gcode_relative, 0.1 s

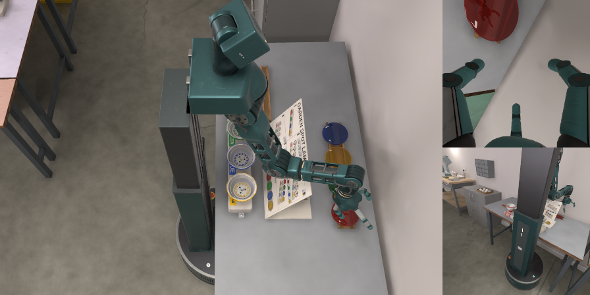R 524 -157 166, 55 -21 -80, 82 -2 57, 123, tips 0 -70 153, 60 35 153, -60 35 153. Base. Camera 59 -723 1741, -3 47 -88, 100 2 -3

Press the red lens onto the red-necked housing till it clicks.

G91 G1 X2.7 Y5.0 Z-4.0 A-1.3 B2.8 C5.9 S123.6
